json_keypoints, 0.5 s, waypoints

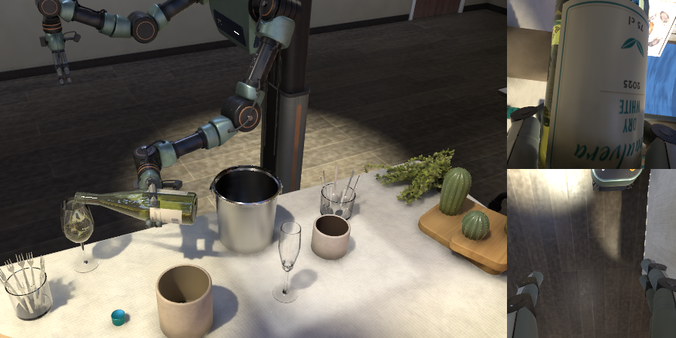R 658 -236 1044, 0 0 -100, 0 100 0, 126, tips 0 -75 146, 12 74 147, -12 74 147. L 595 563 973, 24 97 -2, -6 3 100, 42, tips 0 34 144, 12 -27 146, -12 -24 145. Camera 838 1494 1717, -40 -73 -55, -88 47 3
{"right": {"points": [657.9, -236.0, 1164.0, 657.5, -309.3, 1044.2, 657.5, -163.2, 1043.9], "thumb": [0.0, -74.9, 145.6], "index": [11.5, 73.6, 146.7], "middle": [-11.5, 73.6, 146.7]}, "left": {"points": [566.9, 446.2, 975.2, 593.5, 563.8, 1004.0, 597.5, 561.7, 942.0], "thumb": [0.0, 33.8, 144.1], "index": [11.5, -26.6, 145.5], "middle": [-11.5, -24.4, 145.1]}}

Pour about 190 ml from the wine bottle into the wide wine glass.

{"right": {"points": [657.2, -236.6, 1164.3, 657.1, -309.7, 1044.4, 657.0, -163.6, 1044.3]}, "left": {"points": [566.6, 446.2, 978.9, 593.8, 563.5, 999.8, 596.5, 561.9, 952.9], "thumb": [0.0, 12.8, 139.2], "index": [11.5, -11.4, 141.5], "middle": [-11.5, -12.5, 142.9]}}
